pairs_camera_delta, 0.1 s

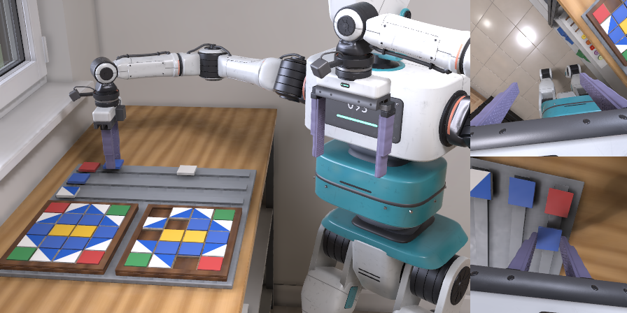R -339 10 1787, 2 91 41, 8 -41 91, 47. L 212 5 1203, 2 91 41, -73 -27 63, 128. Base. Camera 787, -2 -91 -41

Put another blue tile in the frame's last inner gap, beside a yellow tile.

R: position x=+21 y=-1 z=-35 rotation rx=+0.0 ry=+0.2 rz=+0.1 grip=-5 | L: position x=+0 y=+0 z=+0
